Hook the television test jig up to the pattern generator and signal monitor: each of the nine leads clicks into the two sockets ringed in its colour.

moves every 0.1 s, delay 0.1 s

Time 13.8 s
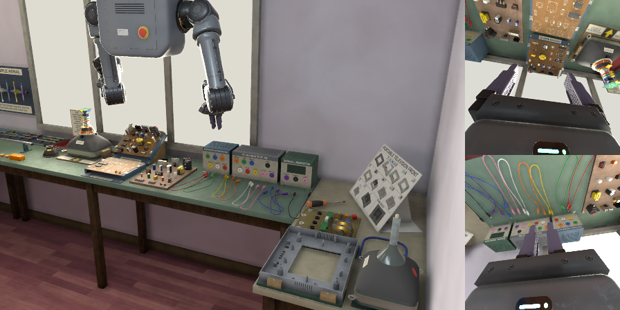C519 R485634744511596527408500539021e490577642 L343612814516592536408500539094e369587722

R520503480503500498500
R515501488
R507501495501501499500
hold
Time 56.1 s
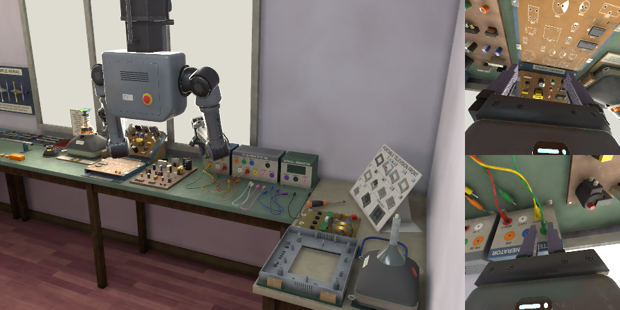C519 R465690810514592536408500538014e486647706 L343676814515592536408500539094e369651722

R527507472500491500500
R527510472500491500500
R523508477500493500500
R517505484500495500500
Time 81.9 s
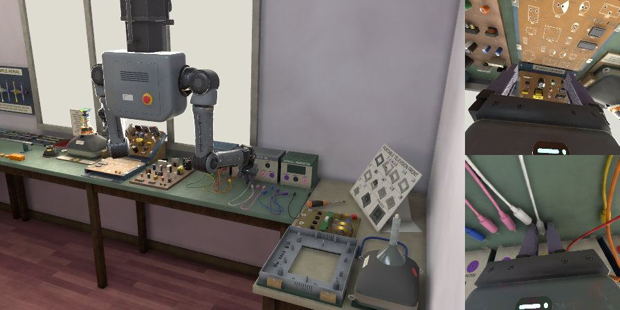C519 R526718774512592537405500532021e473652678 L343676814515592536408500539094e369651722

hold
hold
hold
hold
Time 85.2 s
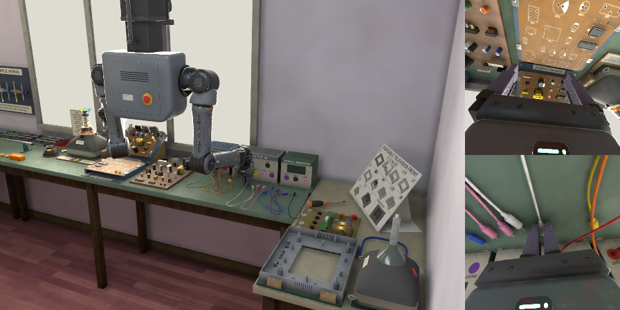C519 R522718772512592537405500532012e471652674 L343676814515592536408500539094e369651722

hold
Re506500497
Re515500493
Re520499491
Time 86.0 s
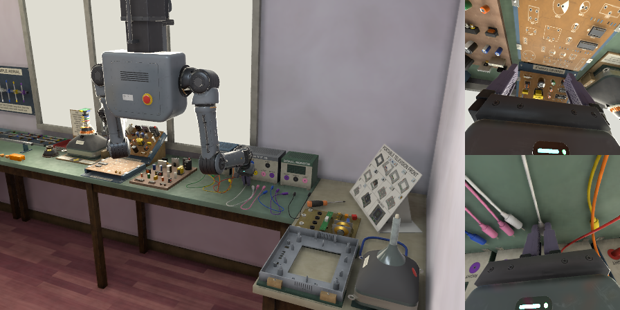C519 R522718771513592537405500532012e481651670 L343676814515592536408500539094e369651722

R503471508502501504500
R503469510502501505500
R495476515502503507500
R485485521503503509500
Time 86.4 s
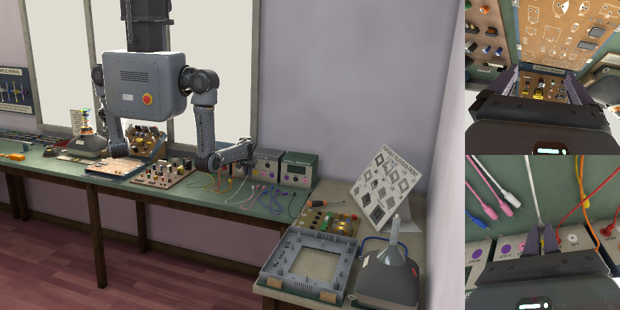C519 R523705775507592539406492534012e476652676 L343676814515592536408500539094e369651722

R477494525504504510500e485499525
R473500526504504510500
R478507521503502507500
R485512516502501503500
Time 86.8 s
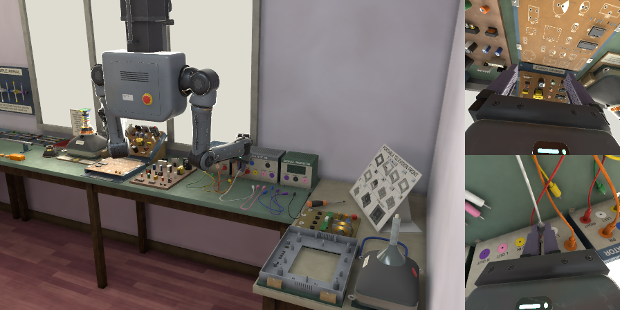C519 R513703786496590544410477538012e469651688 L343676814515592536408500539094e369651722

R491513511
R495512509
R499507509
R503501509
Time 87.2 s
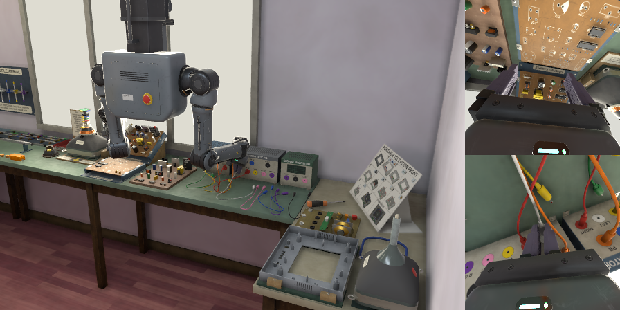C519 R509709791495589545411476538012e471652688 L343676814515592536408500539094e369651722

R504499508
R503499506
R502499504
hold
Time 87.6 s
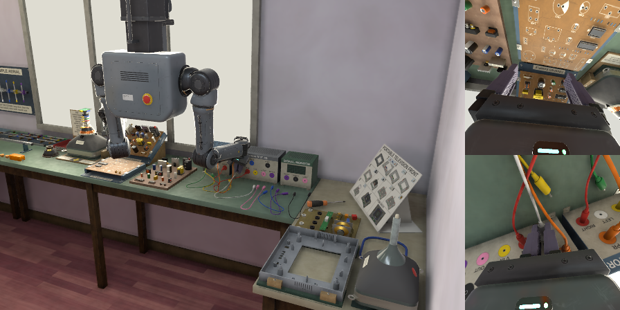C519 R510709794495589545411476539012e473651691 L343676814515592536408500539094e369651722

hold
R500500501
hold
R502499504501500500500
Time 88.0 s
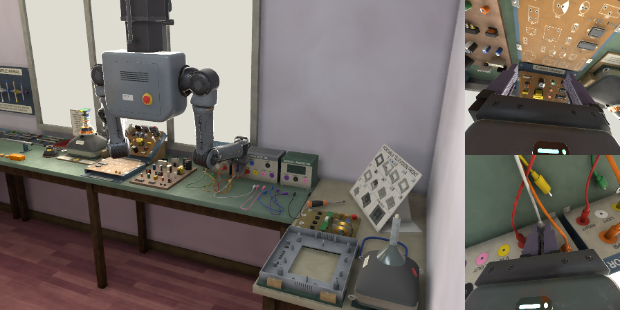C519 R511709794495589545411476539012e473651691 L343676814515592536408500539094e369651722

R504498508502501500500
R505497511502501499500
R507495512
R507495512503500499500
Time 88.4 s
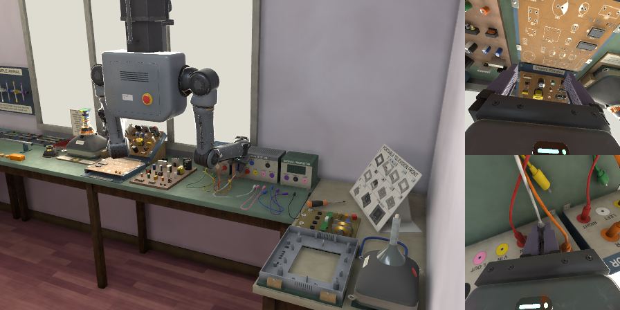C519 R511709796495589545411476539012e474651693 L343677814515592536408500539094e369651722

R508494514
R509494516504501498500
R509493517
R509494516
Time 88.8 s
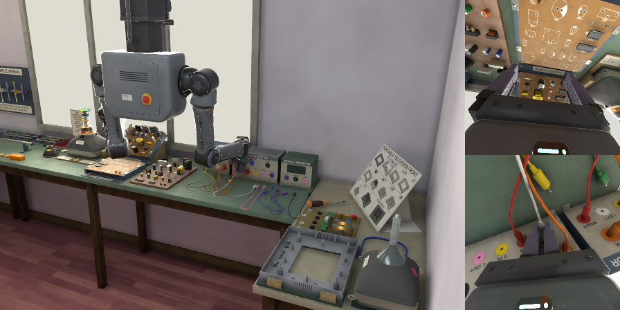C519 R511709796495589545411475538012e475651694 L342677813515592535408500539094e369651722

R508495514504501498500
R504497507502501499500
R500500500500500500500
R499501499
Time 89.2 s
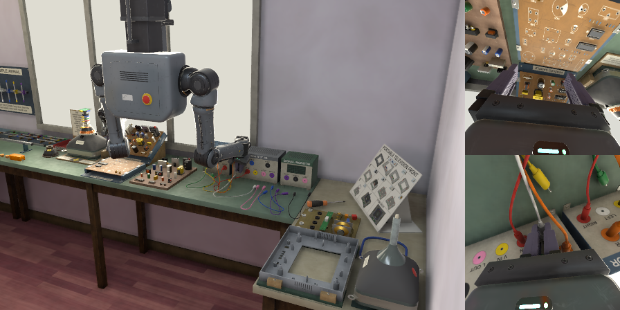C519 R511709796495589544411475539012e474651694 L343677814515592536408500539094e369651722

R499501499500500500500
hold
hold
R499501499500500500510
R499501499499500500509
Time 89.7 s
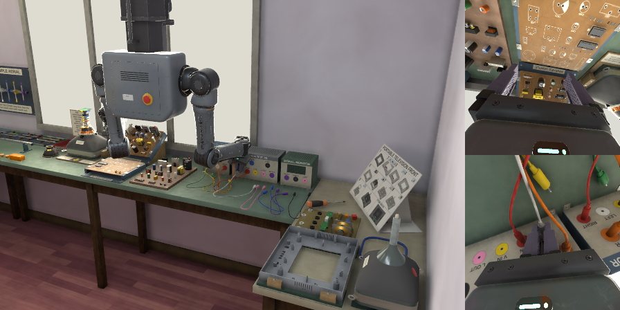C519 R511709796495589545411475539012e474651693 L343676814515592536408500539094e369651722

hold
hold
R499501499500500501500
hold
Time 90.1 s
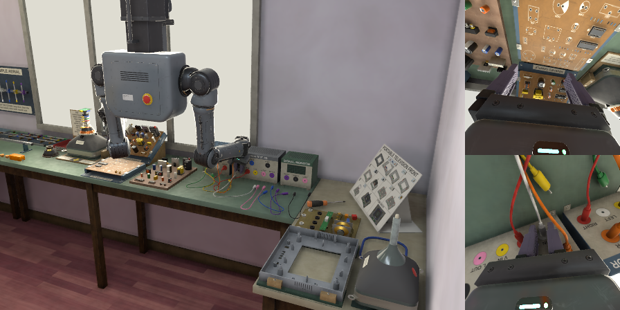C519 R511709795495590544411476539021e474651693 L343676814515592536408500539094e369651722

R500498500
R502490497
R504481495
R506471493
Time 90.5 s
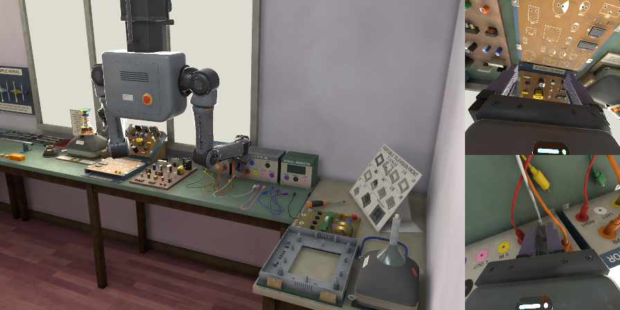C519 R512706794494589544411475539021e473651693 L343676814515592536408500539094e369651722

R507467492
R504479494e493498508
R501494498e506501500
R501499499500500500479e510501497
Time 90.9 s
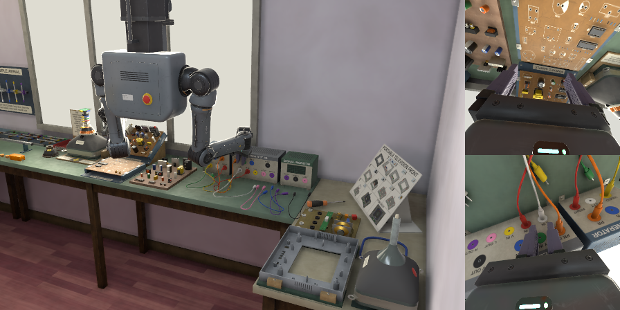C519 R513695792494589545411475539021e467650697 L343676814515592536408500539094e369651722

R499493496500499499500e500500501
R496487493499498499500e490499504
R491490490499495497500e491500496
R487496489498492493500e498503483
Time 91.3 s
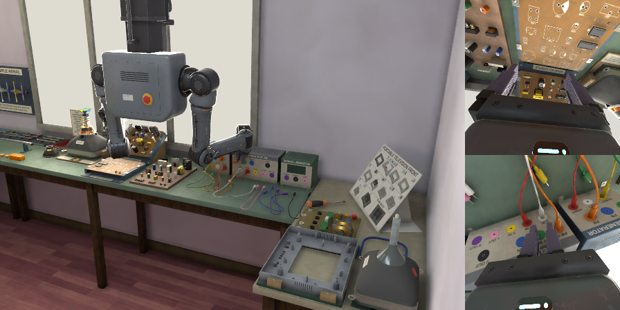C519 R513692790495590544410477537012e468650697 L343676814515592536408500539094e369651722

R483502485497490491500e506505469
R478505483497489490500e511505462
R477505485498489491500e516503462
R478505487498490492500e520500467
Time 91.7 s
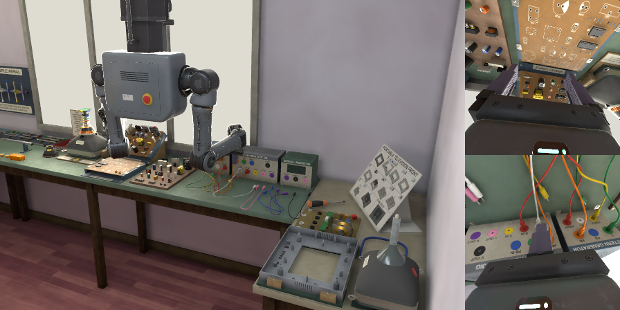C519 R504692783501592540403491523000e470652684 L343676814515592536408500539094e369651722

R484503490498492494500e519498476
R490502493499495496500e514499485
R495501497
R498501499500499500500
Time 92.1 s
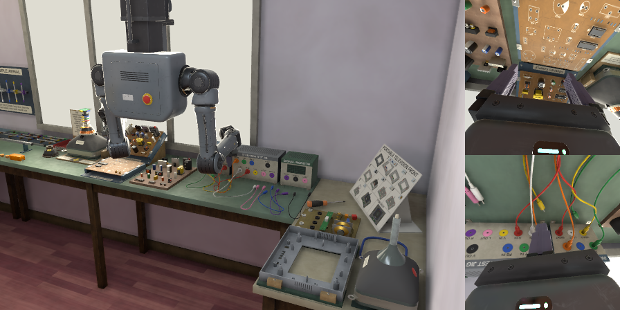C519 R498694779505592539401500513000e478652673 L343676814515592536408500539094e369651722

hold
hold
R499502502500496500500
R497504505500492500500
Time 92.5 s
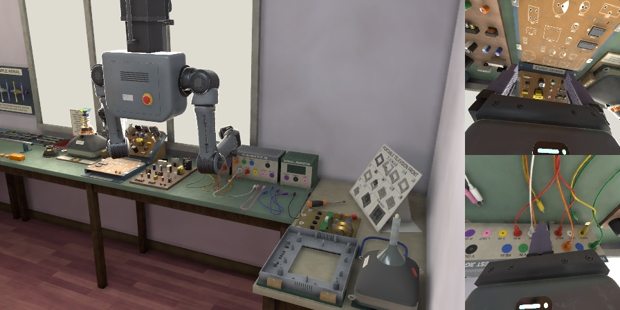C519 R498694779504592539401500512000e478652673 L343676814515592536408500539094e369652722

R497505506500490500500
R498507506500488500500
R497512505500488500500
R497517505500490500500
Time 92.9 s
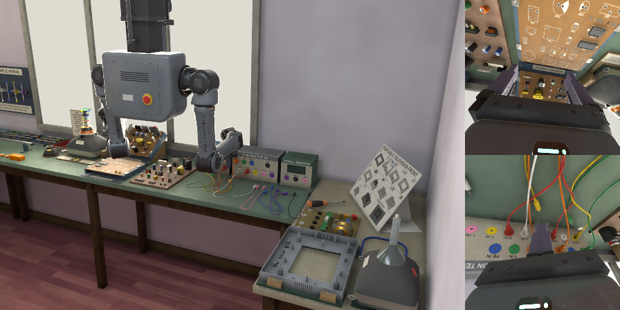C519 R496697781498592539400500495000e477652677 L343676814515592536408500539094e369652722

R499524503500494500500
R500529501
R500530500
R501526500
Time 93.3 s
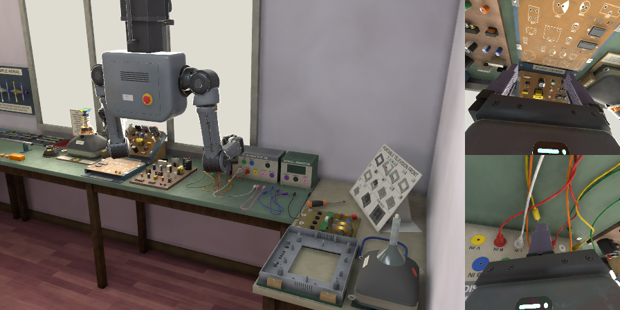C519 R496708782495592538401500488000e484651676 L343676814515592536408500539094e369652722

R506516500
R510506501500500500521
R507501501
hold
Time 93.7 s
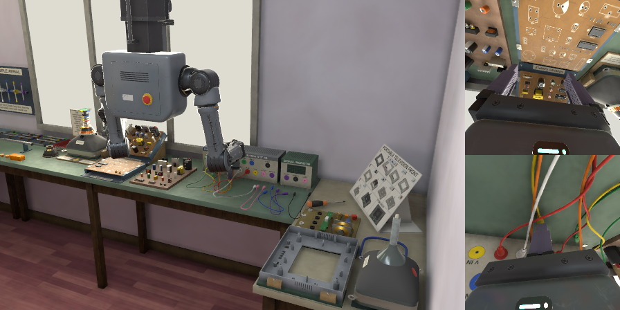C519 R499714783495592538401500488000e488651676 L343676814515592536408500539094e369652722

hold
hold
R501500500
R501501500
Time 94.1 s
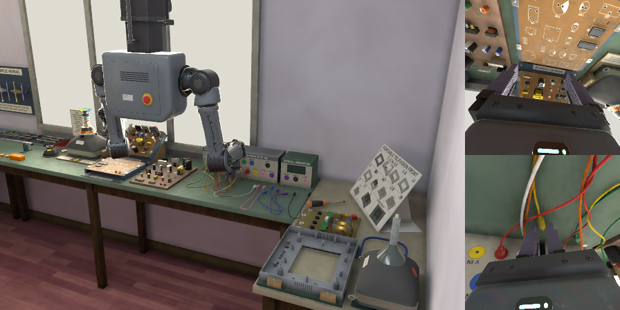C519 R499714783495592538401500488021e488651676 L343676814515592536408500539094e369652722

R500504499
R500508498
R500509497
R501508497
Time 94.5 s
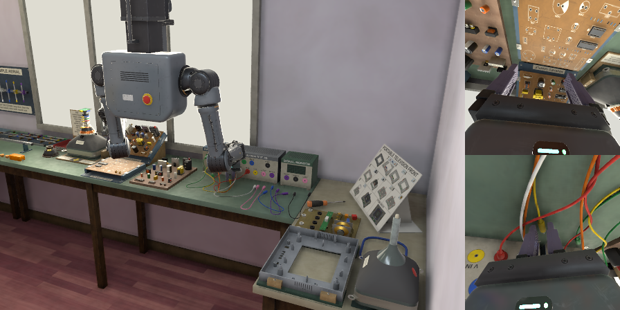C519 R499717782495592538401500488021e489651676 L343676814515592536408500539094e369652722

hold
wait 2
R500500500500500500479
hold
hold
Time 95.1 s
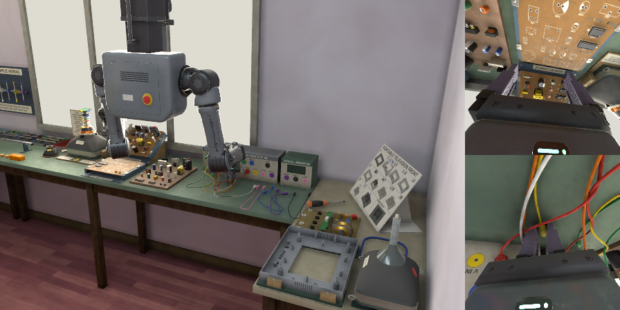C519 R499718781495592538401500488021e489651675 L343676814515592536408500539094e369652722

hold
hold
hold
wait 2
R500488500500502500500
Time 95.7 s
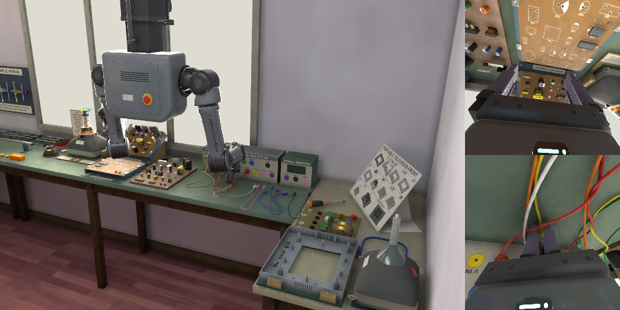C519 R499718781495592538401500488012e489651675 L343676814515592536408500539094e369652722

R500475500500503500500
R500462501500504500500
R501454501500505500500
R504456499500505500500
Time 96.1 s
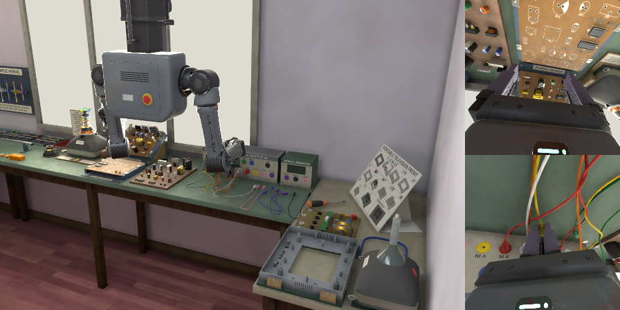C519 R499708782497592539400500492012e485651675 L343676814515592536408500539094e369652722

R508464498500506500500
R516476496499509500500
R524487495499513500500
R533495493500516500500
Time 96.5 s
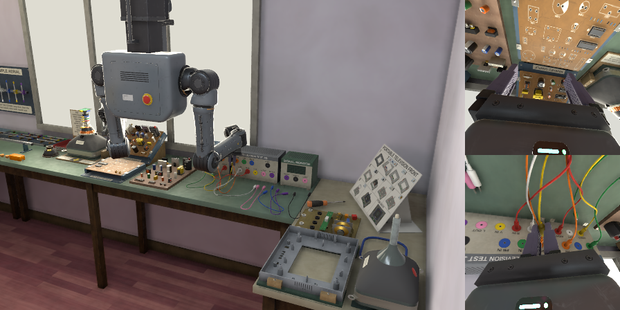C519 R503692781501592539400500502012e473652682 L343676814515592536408500539094e369652722

R538500491500517500500
R537502491500516500500
R534503493500515499500
R527507495500512499500
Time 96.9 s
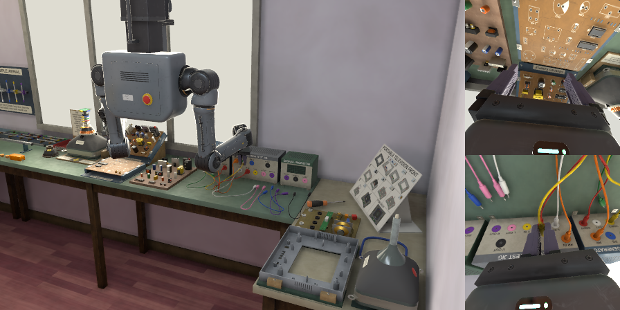C519 R518691777510592537404499527012e477652681 L343676814515592536408500539094e369652722

R519513498500509500500
R512520502
R508525505
R505527506
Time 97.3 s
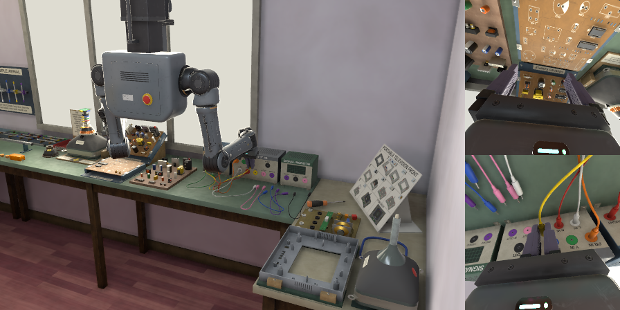C519 R528697777515592535408500540012e486651677 L343676814515592536408500539094e369652722

R503526507
R503518507
R503509508
R504503509
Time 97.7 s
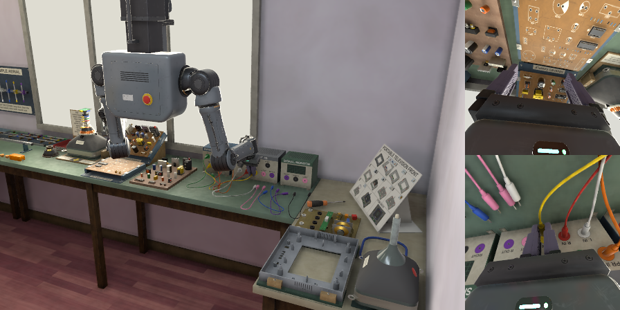C519 R530708780515592535408500540012e494650677 L343676814515592536408500539094e369652722

R504501509
R503499508
R502499506
R502499504501500499500
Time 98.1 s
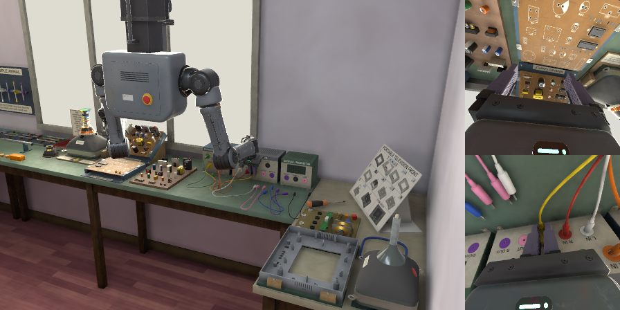C519 R531709783515592536408500540012e495649680 L343676814515592536408500539094e369652722

hold
hold
R502498505
R504497509501500500500
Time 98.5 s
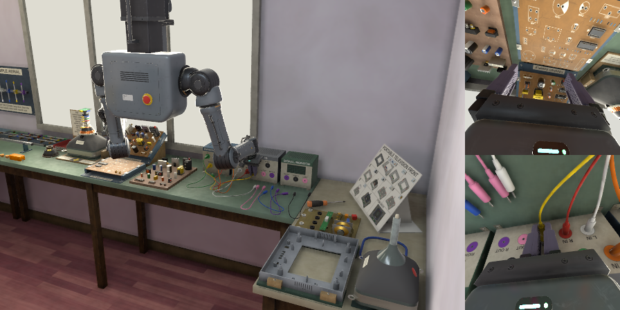C519 R531709784516592536408500540012e496649681 L343676814515592536408500539094e369652722

R505496511502500499500
R506495513503500499500
R506494513504500499500
R507493515
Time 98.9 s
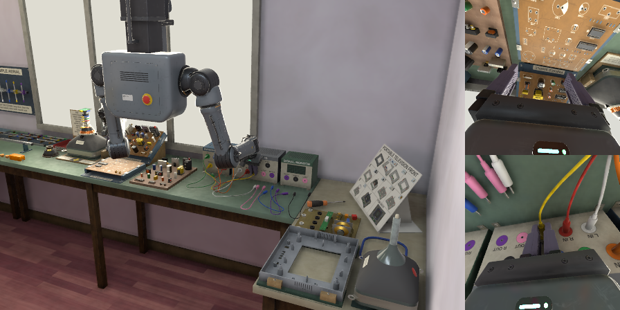C519 R532709786516592536408500540012e497649683 L343677813515592536408500539094e369652722

R508493516504500498500
R508493517
hold
R507494515
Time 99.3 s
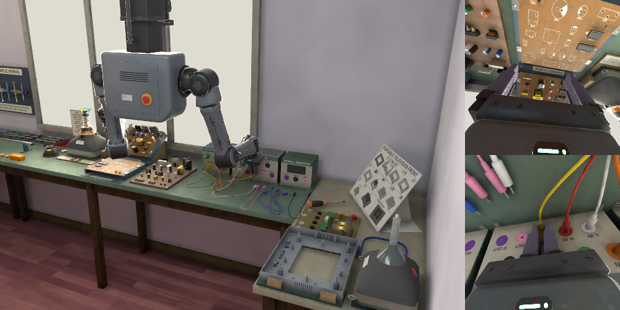C519 R532709786516592535408500540012e497649684 L342677813515592535408500539094e369652722

R503497507503500499500
R500500500501500500500
R499501499500500500500
hold
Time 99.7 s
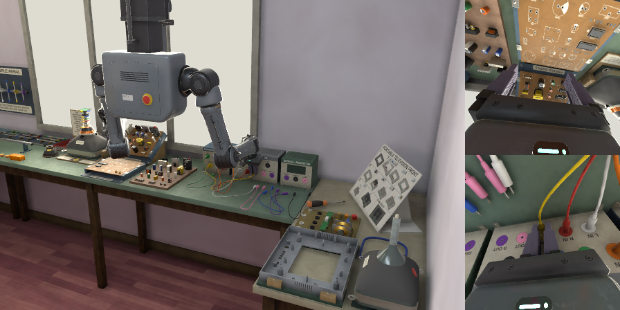C519 R532709786516592535408500540012e496649683 L343676814515592536408500539094e369652722

hold
hold
R499501499500500501510
R499501499500500501509
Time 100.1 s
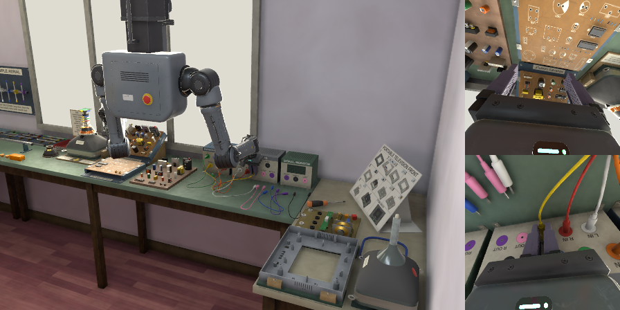C519 R532709786516592535408500540012e496649683 L343676814515592536408500539094e369652722

hold
hold
hold
hold
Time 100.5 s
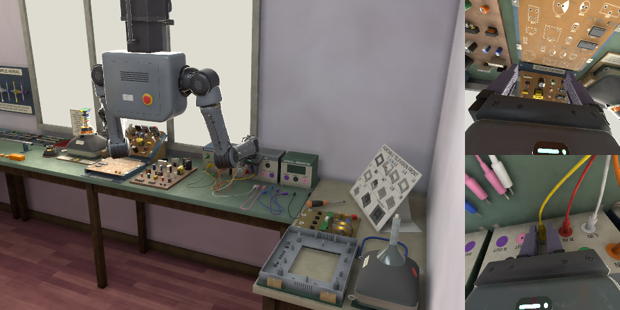C519 R532709786515592535408500540021e496649683 L343676814515592536408500539094e369652722

R501497500
R500487499
R498476497
R497467495
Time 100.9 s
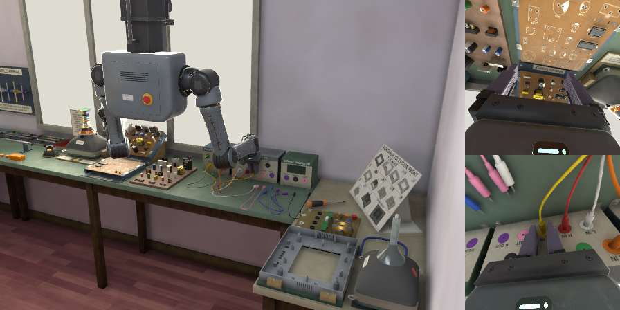C519 R532705785515592535408500540021e495649683 L343676814515592536408500539094e369652722

R494464495
R484472500500498500500
R472484506500496500500
R459494511500494500500
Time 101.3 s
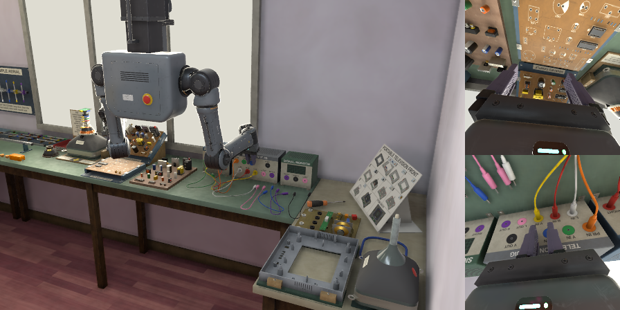C519 R526692784514592536407500538021e486651685 L343676814515592536408500539094e369652722

R451500514500492500500
R447504514500492500500
R447504515500492500500
R447503515500492500500
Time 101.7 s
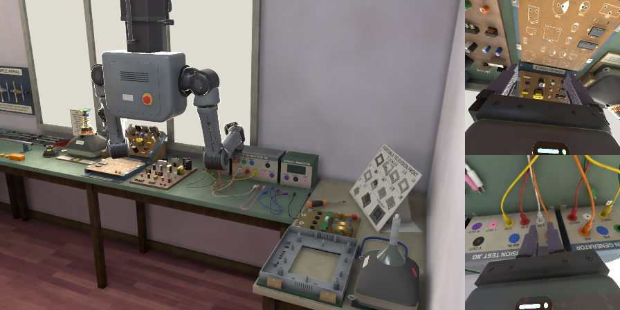C519 R505692790511592537404500527021e485651683 L343676814515592536408500539094e369652722

R447503515500492500500
R450503514500492500500
R455503513501493500500
R466502509501495501500
